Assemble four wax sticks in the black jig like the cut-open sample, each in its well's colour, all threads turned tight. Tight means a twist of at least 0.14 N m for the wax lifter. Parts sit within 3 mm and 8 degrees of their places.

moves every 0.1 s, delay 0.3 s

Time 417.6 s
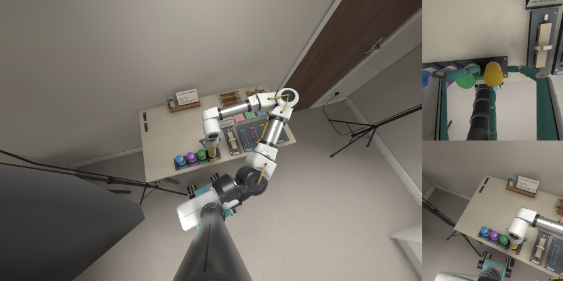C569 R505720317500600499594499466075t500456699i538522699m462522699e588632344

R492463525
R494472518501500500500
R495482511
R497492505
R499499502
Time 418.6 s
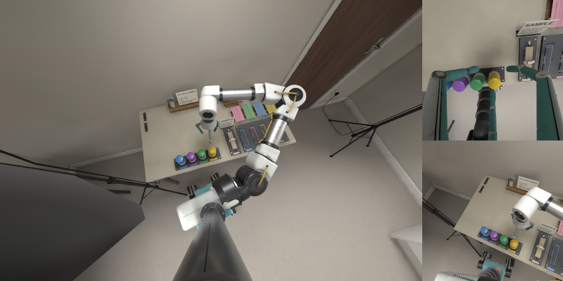C569 R501699332500600500594500466075t500456699i538522699m462522699e589624341

hold
hold
hold
hold
hold
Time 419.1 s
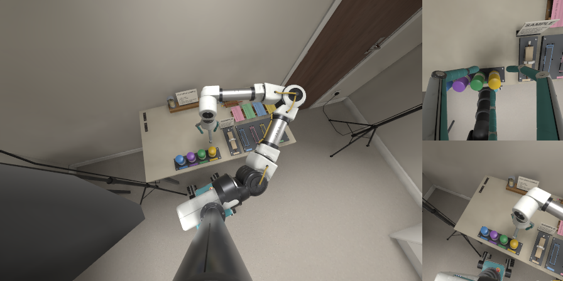C569 R501700332500600500594500466075t500456699i538522699m462522699e589624341

hold
hold
hold
hold
hold
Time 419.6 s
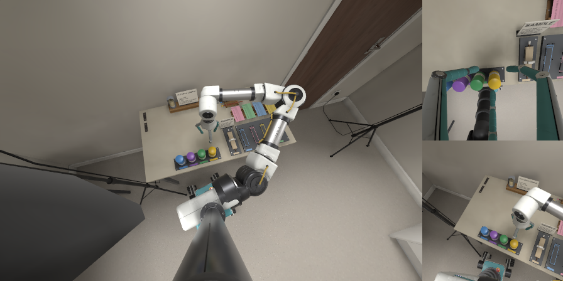C569 R501700332500600500594500466075t500456699i538522699m462522699e589624341

done
